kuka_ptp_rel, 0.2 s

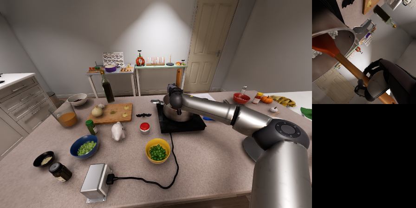R joints 119 42 65 95 -153 -56 8, 679 -196 1180, 67 -72 -18, 73 68 -1, 7, tips 15 25 91, 15 52 91, 5 38 53, -8 37 47. Torso joints 775. Base. Head -6 35. Camera 139 -10 1464, 81 -8 -58, -10 -99 0

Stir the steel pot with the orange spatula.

PTP_REL {A1 -1.37, A2 -2.67, A3 -0.32, A4 -6.35, A5 0.65, A6 3.63, A7 -0.70}
GRIP(0.0)
